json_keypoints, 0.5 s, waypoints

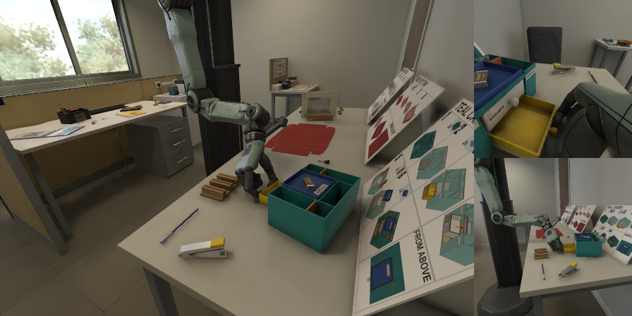R 334 516 786, 9 49 -87, 98 -20 -1, 14, tips 22 32 128, 23 79 130, 8 52 85, -13 48 76. Base. Camera 820 756 1154, -75 -52 -41, -55 84 -7
{"arm": {"points": [322.4, 457.7, 890.3, 316.9, 519.9, 786.4, 350.3, 513.1, 786.2], "thumb": [22.1, 32.2, 128.5], "index": [23.3, 78.8, 130.4], "middle": [8.2, 52.1, 84.8], "ring": [-13.2, 48.1, 75.9]}, "base": [0.0, 0.0, 0.000]}

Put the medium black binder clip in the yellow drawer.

{"arm": {"points": [321.1, 453.4, 901.1, 316.1, 515.5, 797.2, 348.6, 508.9, 797.0], "thumb": [22.2, 32.9, 128.4], "index": [23.3, 79.0, 130.3], "middle": [8.2, 52.4, 89.3], "ring": [-13.2, 48.4, 78.9]}}
